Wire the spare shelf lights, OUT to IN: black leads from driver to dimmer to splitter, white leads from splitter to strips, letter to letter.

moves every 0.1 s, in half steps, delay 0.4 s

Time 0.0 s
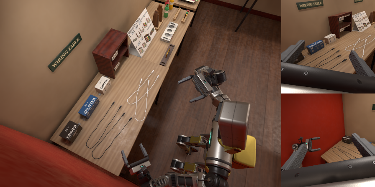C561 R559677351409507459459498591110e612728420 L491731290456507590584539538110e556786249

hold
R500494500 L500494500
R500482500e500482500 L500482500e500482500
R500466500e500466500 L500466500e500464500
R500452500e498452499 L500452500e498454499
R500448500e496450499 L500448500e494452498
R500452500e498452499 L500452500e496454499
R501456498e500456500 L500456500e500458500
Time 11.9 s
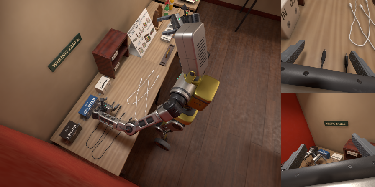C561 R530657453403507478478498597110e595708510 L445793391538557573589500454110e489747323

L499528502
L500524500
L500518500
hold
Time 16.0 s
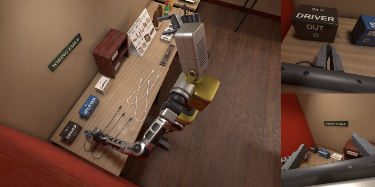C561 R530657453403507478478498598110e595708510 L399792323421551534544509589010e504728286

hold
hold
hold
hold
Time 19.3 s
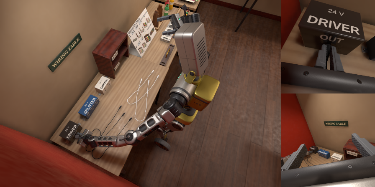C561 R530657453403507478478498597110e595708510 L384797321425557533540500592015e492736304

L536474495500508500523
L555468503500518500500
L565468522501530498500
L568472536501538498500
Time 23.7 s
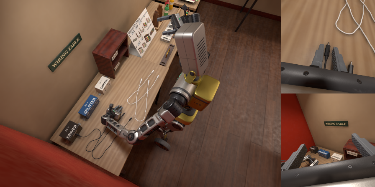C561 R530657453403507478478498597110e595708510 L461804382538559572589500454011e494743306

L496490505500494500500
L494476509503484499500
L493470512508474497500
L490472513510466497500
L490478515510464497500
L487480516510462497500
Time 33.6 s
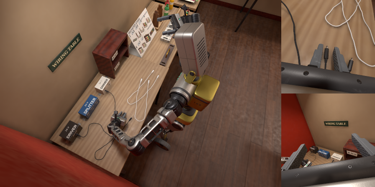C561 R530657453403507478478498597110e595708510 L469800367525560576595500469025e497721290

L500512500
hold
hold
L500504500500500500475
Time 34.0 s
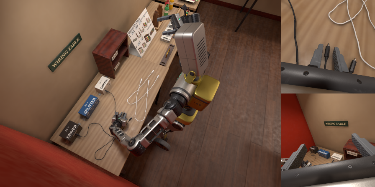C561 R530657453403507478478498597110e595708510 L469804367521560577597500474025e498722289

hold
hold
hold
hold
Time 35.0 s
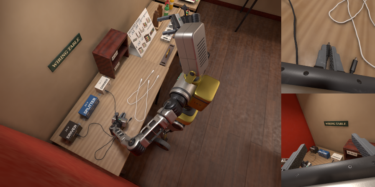C561 R530657453403507478478498597110e595708510 L469804367520560577597500474010e497723290

L484466556507466509500
L483474558508464507500
L482478562507464505500
L482486562507464503500
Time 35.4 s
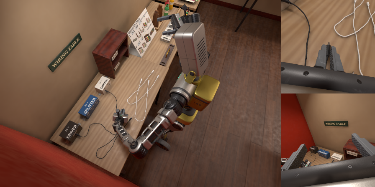C561 R530657453403507478478498597110e595708510 L467795374503558581599506492010e501718286

L479488563507464503500
L480494561506462500500e473528536
L480496561505462498500e471534545
L478500560503464497500e471540551
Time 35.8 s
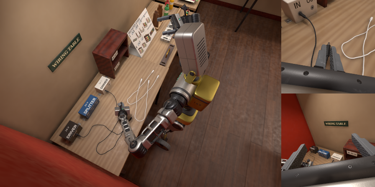C561 R530657453403507478478498597110e595708510 L463789386479554582598511518010e500719287

L478502560503464497500
L477504558501462496500
L475506557502462494500
L475508557502464494500
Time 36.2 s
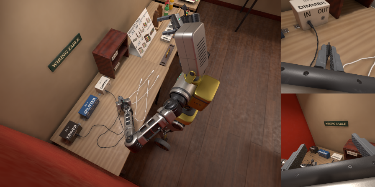C561 R530657453403507478478498597110e595708510 L458788399458551575589509544010e494725294

L473512556501464492500
L471516555499464491500
L468518554497464490500
L467520549497466490500
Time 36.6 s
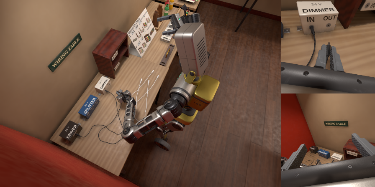C561 R530657453403507478478498598110e595708510 L453789412441551562575505566010e488734308

L465522544497468490500
L467522534497474492500
L469518524498484495500
L482510512
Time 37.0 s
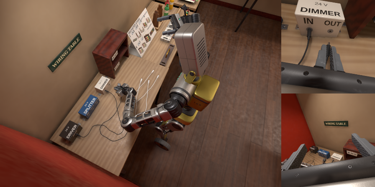C561 R530657453403507478478498598110e595708510 L447793423430556545555501584010e485742327

L494502504500498500500
L500500500
hold
hold
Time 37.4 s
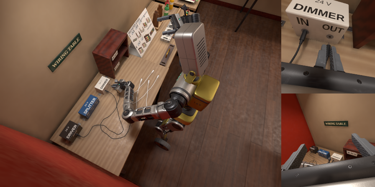C561 R530657453403507478478498598110e595708510 L440797430427560532541500591010e485745342

hold
L492500503
L484498507
L484498509
L484500507
L483498504501502503500
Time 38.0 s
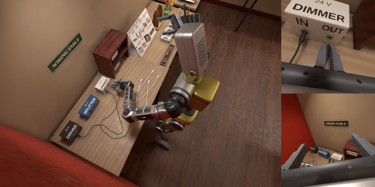C561 R530657453403507478478498597110e595708510 L440797430427560532540500592010e485745343

L483494504
L479492504501500503500
L474490507500498504500
L467486508501498507500
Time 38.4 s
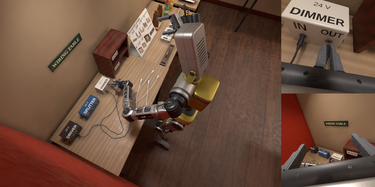C561 R530657453403507478478498597110e595708510 L437797431427560532540500592010e485745345

L460484510503498508500
hold
L468484504
L484492502502500505500
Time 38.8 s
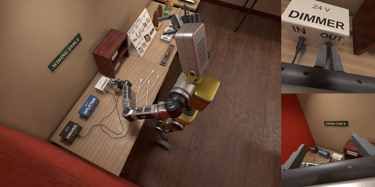C561 R530657452403507478478498597110e595708510 L435797432427561532541500591010e485744346

L501498498501500503500
L503500499
L504500500
hold
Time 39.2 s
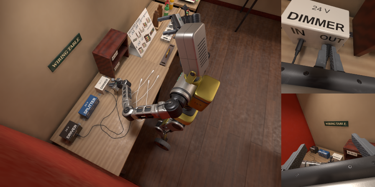C561 R530657452403507478478498597110e595708510 L434797432428561532541500591010e485744346

L503500499
L503500499500500500511
hold
hold
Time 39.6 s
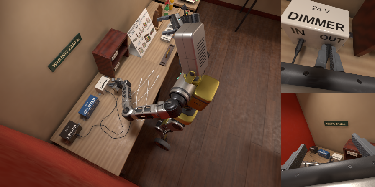C561 R530657453403507478478498597110e595708510 L434797432427560533541500591010e485744346

hold
L503498499
L516488491502504501500
L529476481504510501523
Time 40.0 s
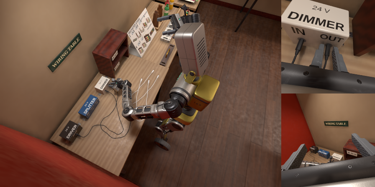C561 R530657453403507478478498597110e595708510 L435797432427560533541500591021e485744346

L534472475506520502500
L537474472509530504500
L539478468512534503500
L537478465512536503500
L536480463510538502500
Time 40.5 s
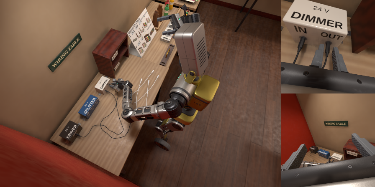C561 R530657453403507478478498597110e595708510 L438795430428559536544499590023e484744341

L538484459510538502500
L537486455511538500500
L538486453511538500500
L538486448509538499500
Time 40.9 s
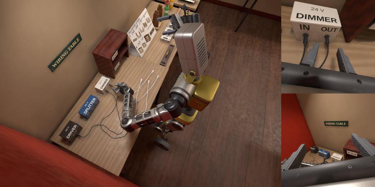C561 R530657453403507478478498597110e595708510 L446789424437554556564494577044e484740324

L539490445509538499500
L541492441506538500500
L543492435504538500500
L543494429503538499500
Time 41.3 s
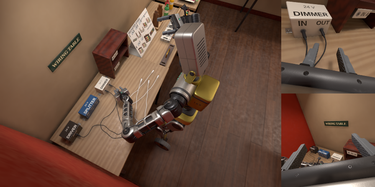C561 R530657453403507478478498597110e595708510 L454786415455548575582490556044e488733307

L544498423500538500500
L546502417496538500500
L546506411493538501500
L547510405490538504500
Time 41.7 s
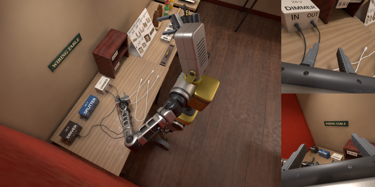C561 R530657453403507478478498597110e595708510 L463784402478545587594488531044e495725294

L546518400486536507500
L544526401485532511500
L539534408486530514500
L528540429488524514500
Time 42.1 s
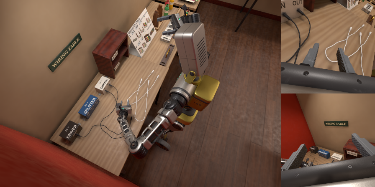C561 R530657453403507478478498597110e595708510 L473784384502547588599489504044e501717285

L516542455491518512500
L508528480
hold
hold
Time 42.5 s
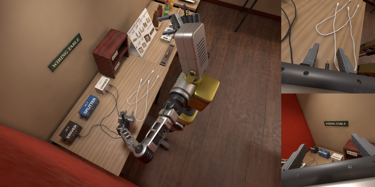C561 R530657453403507478478498597110e595708510 L482789364518557581598496481044e508710279

hold
hold
hold
L497500503
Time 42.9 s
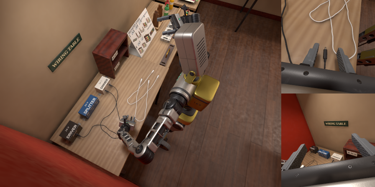C561 R530657453403507478478498597110e595708510 L485795358521561577596500473044e508710279

hold
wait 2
L501512503499492502481
L503524503499486502500
L503528503500484500500
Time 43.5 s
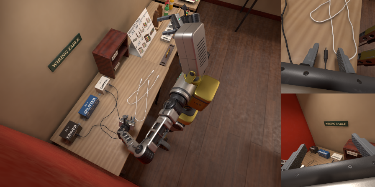C561 R530657453403507478478498597110e595708510 L484795358521561577596500473044e508710279

L501526503500484500500
L500528500
L500528500
L498522499
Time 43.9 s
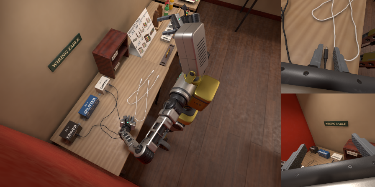C561 R530657453403507478478498597110e595708510 L485798359516561578598500480025e508711279

L500514500
hold
L500502500500500500475
hold
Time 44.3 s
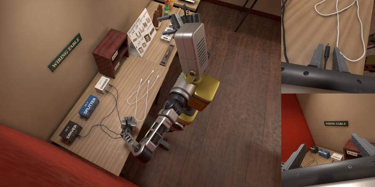C561 R530657453403507478478498597110e595708510 L485803359512561578599500485025e507713280

hold
hold
hold
hold
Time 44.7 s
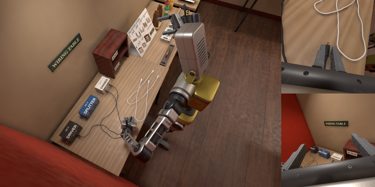C561 R530657453403507478478498597110e595708510 L485804359512561579599500485010e506714281

L493482501500494500500
L487462501500486500500
L470448501499476502500
L453448499500470500500
L438456499500466500500
L428466497500464500500
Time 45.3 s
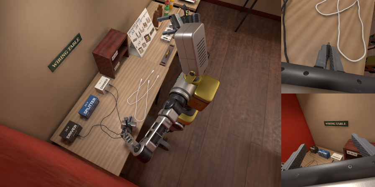C561 R530657453403507478478498597110e595708510 L484802359510561579599500488010e507714280

L423474497500464500500
L420482496500462500500
L419488498500462500500
L419494498500464500500
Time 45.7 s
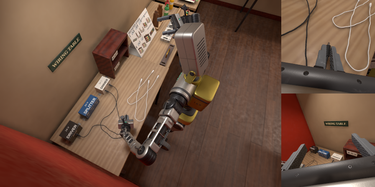C561 R530657453403507478478498597110e595708510 L473792358492561579599500510010e511707277

L419498498499464502500
L423500497499466502500
L445502497500474500500
L467502497500484500500
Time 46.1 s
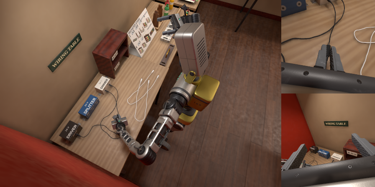C561 R530657453403507478478498597110e595708510 L456789357471561573593500537010e510707277

L478502500500490500500
L481502499500490500500
L481502499500490500500
L482502501498492499500
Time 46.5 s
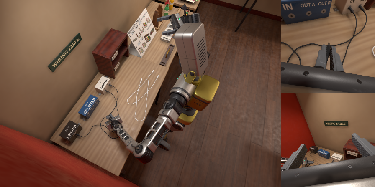C561 R530657453403507478478498597110e595708510 L443789357456561566583500556010e507711280

L481502503498492499500
Re497500501 L478500502500490500500e488504508
L460508499500480500500
L435508496500470500500e465506527
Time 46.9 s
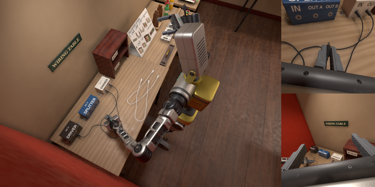C561 R530657453403507478478498597110e595708510 L438789356451560563579500562010e506712281

Re498496499 L423512497498464499500e442480554
L420510500499464502500e439482560
L418516502499462502500e444498564
L426522503500464500500e458516556
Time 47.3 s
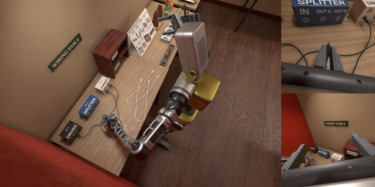C561 R530657453403507478478498598110e596708510 L431790356444561557571500570010e503713283

L445522508500472500500e471522545
L458520509500482500500e479520537
L476514506500490500500
hold
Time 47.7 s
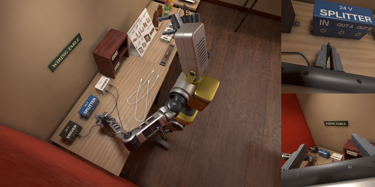C561 R530657453403507478478498598110e595708510 L415793357431560540551500586010e491711295

hold
L502500501
hold
hold
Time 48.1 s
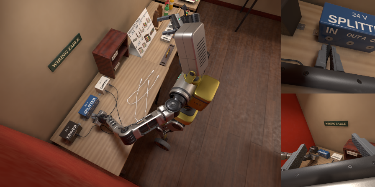C561 R530657453403507478478498598110e595708510 L407797358427560532540500592010e486715303

L495500502
L488500504501502498500
L483500506
L484500507
L486498507
